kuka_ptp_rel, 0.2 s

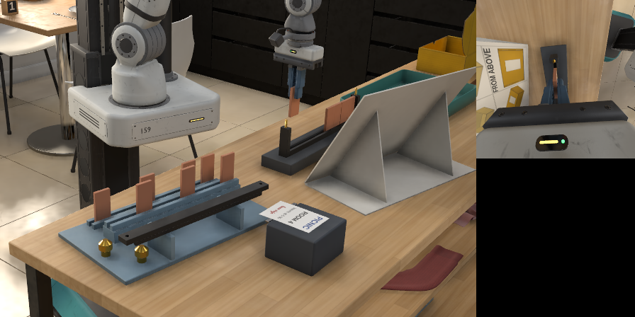R joints -29 16 116 0 49 -77, 449 218 189, 0 -1 -100, -96 -29 1, 6. Torso joints 481. Base. Camera 1706 -864 732, -74 54 -40, 58 82 4

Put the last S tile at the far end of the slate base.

PTP_REL {A1 0.00, A2 0.37, A3 0.13, A4 0.01, A5 -0.50, A6 0.00}
GRIP(0.4)
